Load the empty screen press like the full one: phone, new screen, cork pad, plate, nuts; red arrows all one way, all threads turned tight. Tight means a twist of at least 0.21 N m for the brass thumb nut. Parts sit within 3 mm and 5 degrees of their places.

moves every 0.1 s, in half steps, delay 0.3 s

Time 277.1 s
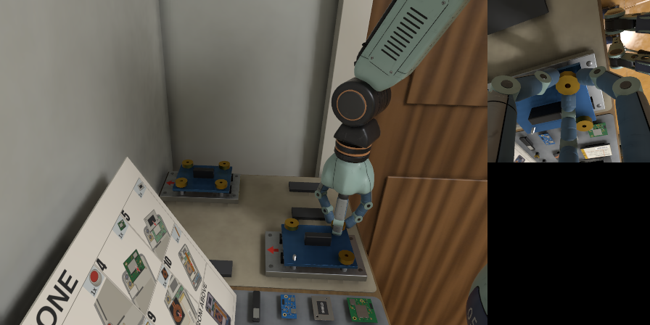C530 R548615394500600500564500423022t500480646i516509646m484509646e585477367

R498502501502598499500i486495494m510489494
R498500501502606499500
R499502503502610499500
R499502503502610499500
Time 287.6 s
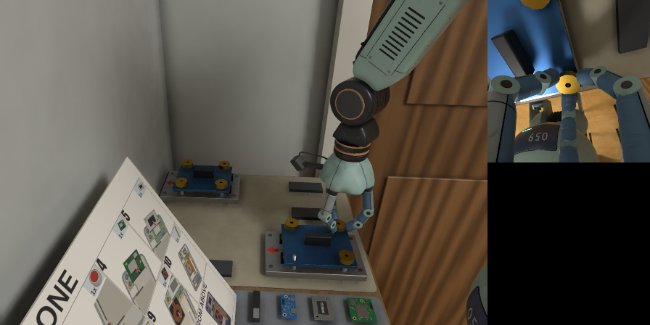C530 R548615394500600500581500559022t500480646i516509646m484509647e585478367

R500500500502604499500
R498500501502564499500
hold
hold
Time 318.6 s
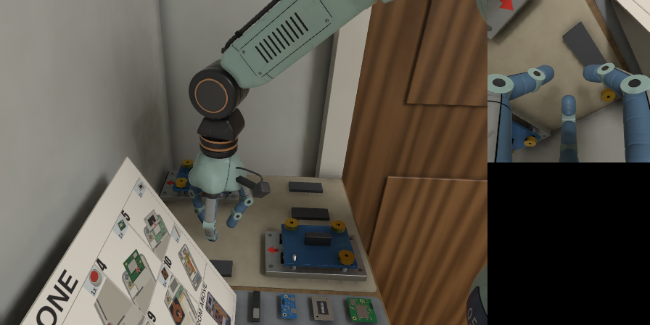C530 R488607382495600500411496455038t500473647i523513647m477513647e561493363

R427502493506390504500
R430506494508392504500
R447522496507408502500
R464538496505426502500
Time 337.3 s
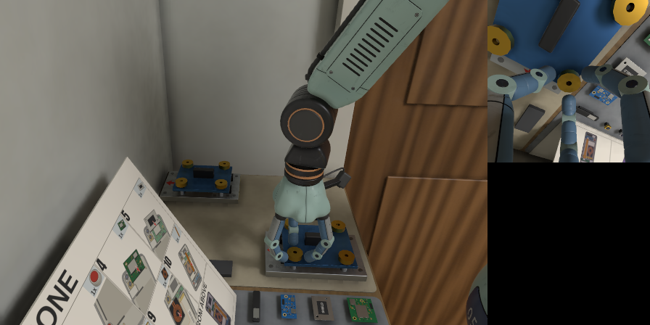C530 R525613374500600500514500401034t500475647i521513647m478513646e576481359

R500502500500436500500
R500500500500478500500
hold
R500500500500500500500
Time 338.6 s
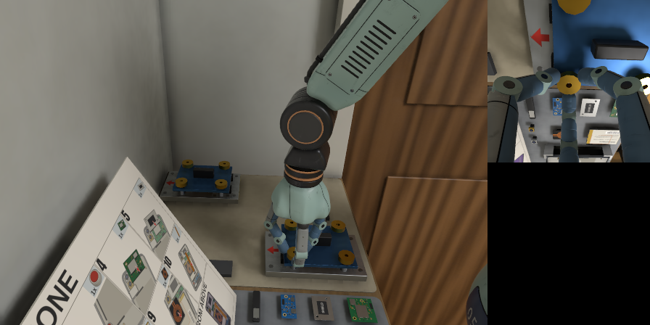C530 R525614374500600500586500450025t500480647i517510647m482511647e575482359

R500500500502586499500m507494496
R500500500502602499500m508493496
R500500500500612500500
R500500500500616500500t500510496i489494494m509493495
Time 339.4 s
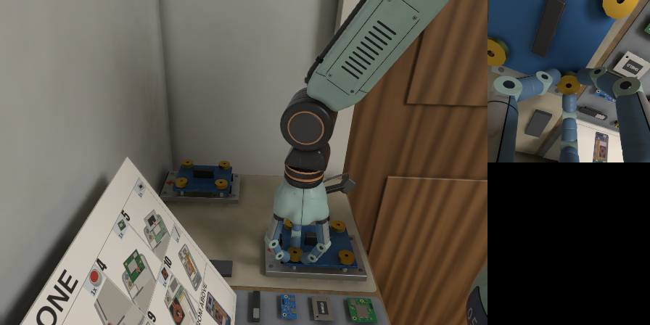C530 R525615374500600500479500402022t500481646i516509646m483511646e575482359

R500500500500614500500
R501500502500618500500
R501500502500616500500
R501500502502616499500
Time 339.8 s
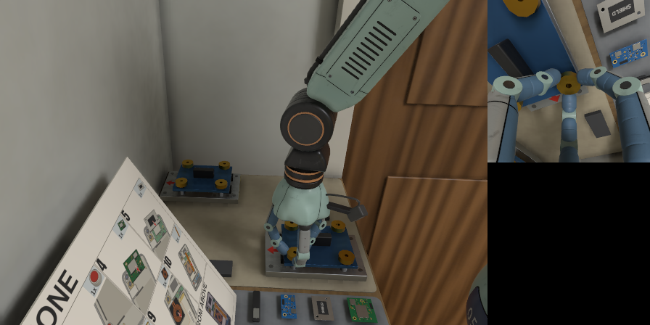C530 R525615374500600500411500454022t500481646i516509646m483510646e575482359

R501500502502618499500
R501500502500616500500
R501500502500614500500
R501500502502616499500
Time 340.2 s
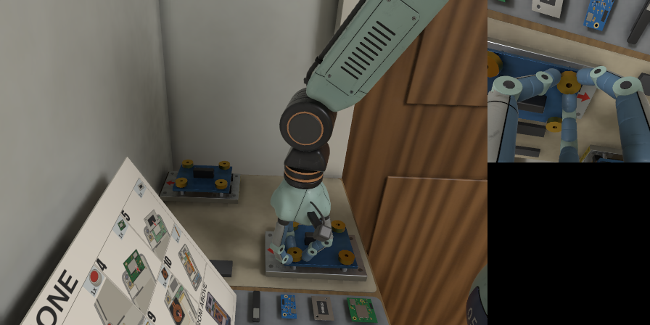C530 R525615374500600500409500540022t500481646i516509646m484510646e575482359

R500500500502616499500
R502500499502618499500
R503500501502616499500
R500500500500616500500
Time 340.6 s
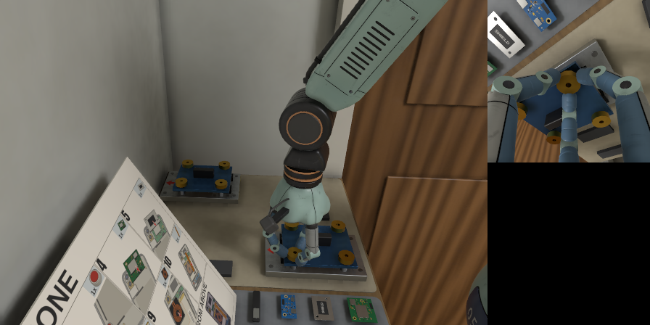C530 R525615374500600500473500596022t500481646i517509646m484510646e575482359

R500500500501618502500
R502500499502618499500
R502500499502616499500
R500500500502616499500
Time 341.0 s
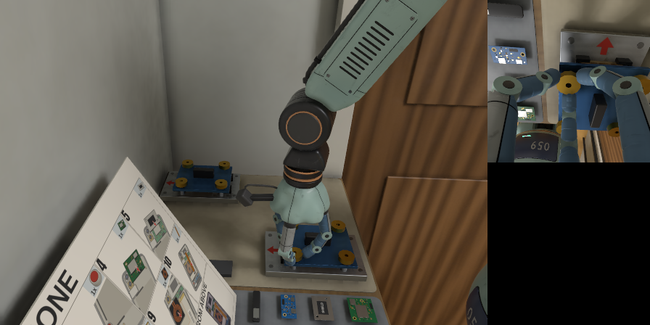C530 R525615374500600499557500582022t500481646i516509646m484510646e575482359

R500500500502608499500
R500500500500568500500m510491494
R500500500500524500500
hold
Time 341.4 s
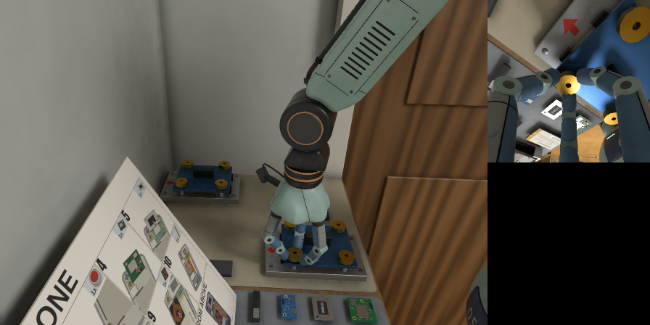C530 R525615374500600500600500509022t500481646i516509646m484510646e575482359

hold
R500500500500494500500t500509496i490495495m507493496
R500500500500484500500t500503499i497498499m503498499
R500498500498464501500t500499500i501500500m499501500
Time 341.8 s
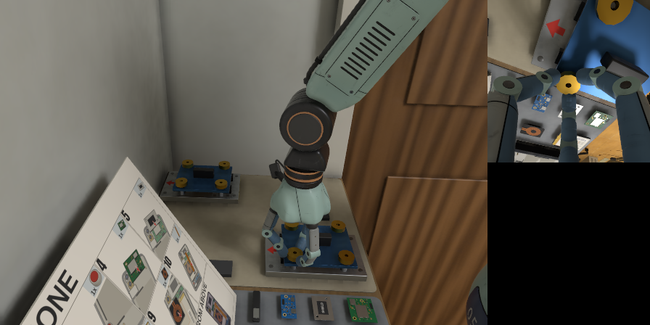C530 R525615374500600500599500488022t500481646i516509646m483510646e575482359

R500496500498442501500t500497500i504501500m498502500
R500496500498418501500t500496500i504501500m497502500
R500494500498398501500
R500496500500388500500t500498500i502501500
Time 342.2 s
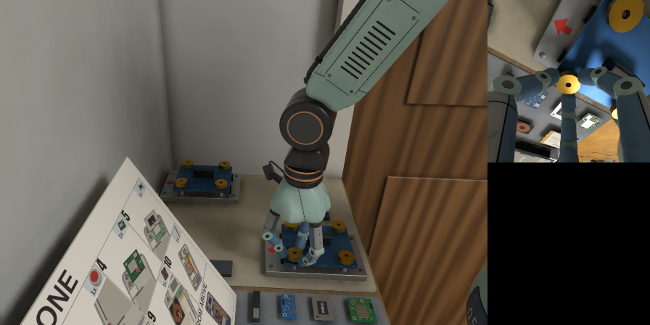C530 R525614374500600500600500509025t500479647i517510647m482510647e575482359

R500500500500386500500
R500500500498386501500t500499500i501501500
R500500500498386501500m499500500
R500500500500386500500
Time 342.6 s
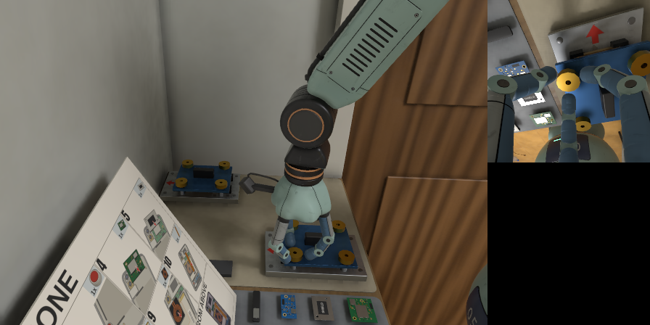C530 R525614374500600500565500576032t500476647i521511647m479512647e575481359

R500500500500386500500
R500500500497386499500
R500500500497384499500
R500500500500386500500
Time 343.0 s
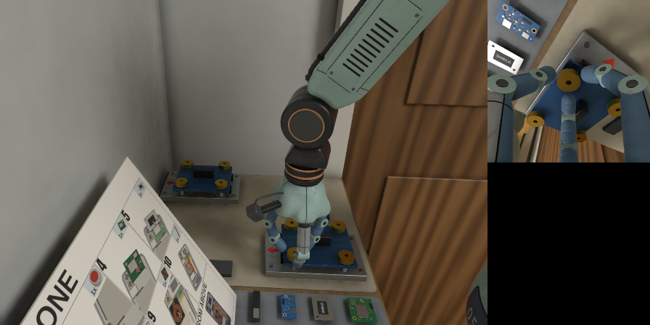C530 R525614374500600500485500599033t500475647i521512647m479512647e576481359

R500500500500386500500
R500500500498386501500
R500500500498388501500
R500500500500386500500
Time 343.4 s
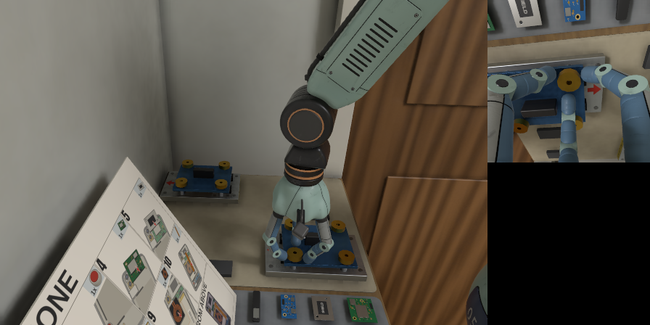C530 R525614374500600500415500552033t500475647i521512647m478512647e575481359

R500500500500386500500
R500500500499386498500
R500500500499388498500
R500500500498386501500
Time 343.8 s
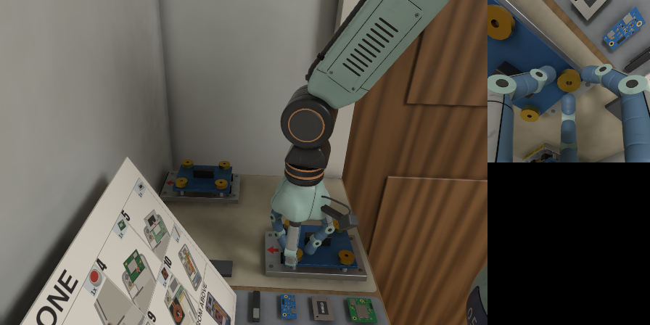C530 R525614374500600500405500469033t500475647i521512647m478512647e576481359

R500500500498386501500
R500500500498386501500
R500502500500386500500
R500502500500388500500
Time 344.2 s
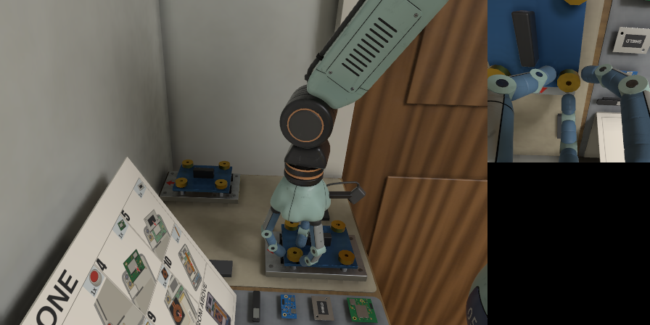C530 R525614374500600500461500408033t500475647i521512647m478512647e575481359

R500504500498386501500
R500504500498386501500
R500504500500396500500
R500504500500434500500
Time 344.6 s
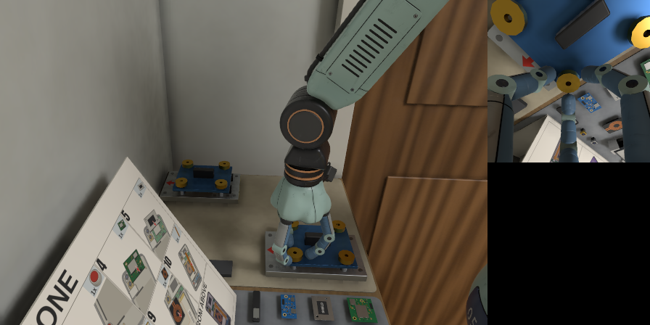C530 R525614374500600500555500417033t500475647i521512647m478512647e575482359

hold
hold
R500498500500500500500
hold
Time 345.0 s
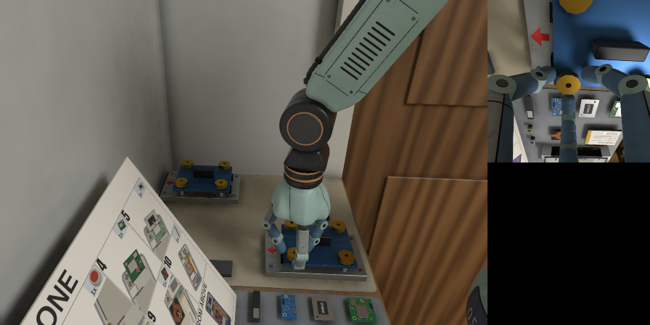C530 R525615374500600500589500454033t500475647i521512647m478512647e575482359

R500500500t500506500i495498500m504498500
hold
R500500500500504500500t500506500i495497500m504498500
R500500500500508500500t500501500i495497500m505498500
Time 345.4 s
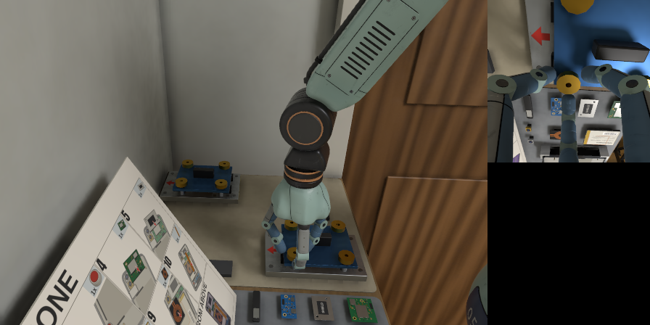C530 R525615374500600500589500454033t500475647i521512647m479512647e575482359

R500500500500514500500t500502499i498499499m502499499
R500500500500526500500t500506497i493496496m506496497
R500500500500542500500t500511495i488494493m511493494
R500500500500566500500t500512495i485493493m513491493
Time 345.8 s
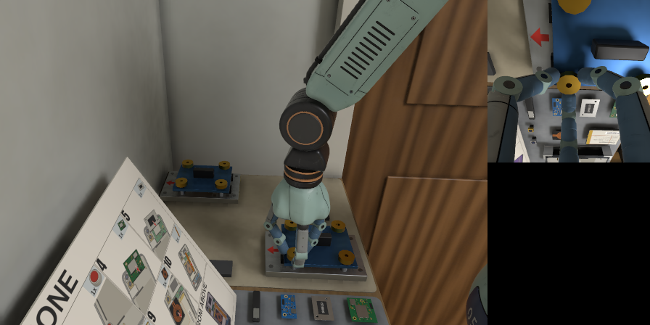C530 R525615374500600500587500450024t500480647i517510648m482510647e575482359

R500500500500588500500i486493493
R500500500502602499500
R500500500502612499500
R500500500502616499500
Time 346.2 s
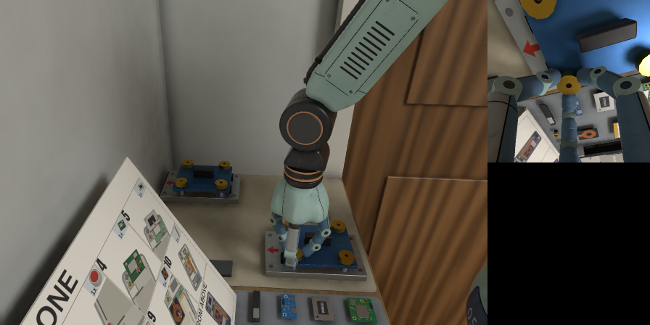C530 R525615374500600500552500415022t500482646i516509646m483510646e575482359

R500500500500616500500
R500500500500618500500
R500500500502618499500
R500500500502616499500
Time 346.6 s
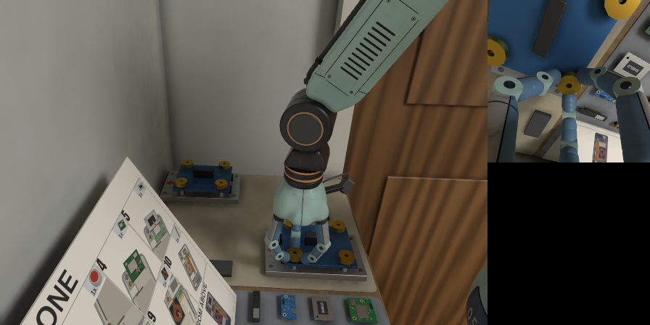C530 R525615374500600500469500405022t500482646i516509646m483510646e575482359

R500500500500616500500
R500500500500616500500
R500500500502616499500
R500500500502618499500
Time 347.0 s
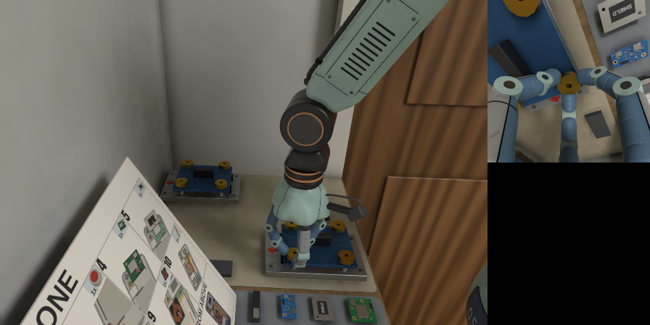C530 R525615374500600500411500454022t500482646i516509646m483510646e575482359

R501500502500618500500
R501500502500618500500
R501500502502616499500
R501500502502614499500i485494493m511490493
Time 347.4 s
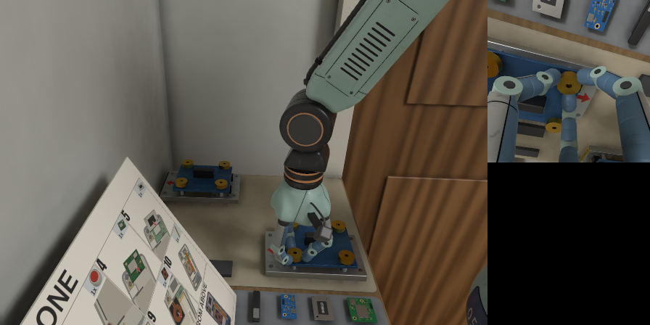C530 R525615374500600500408500540022t500482646i516509646m483510646e574482359

R500500500500616500500
R500502500500616500500
R503500501502616499500
R503500501502616499500
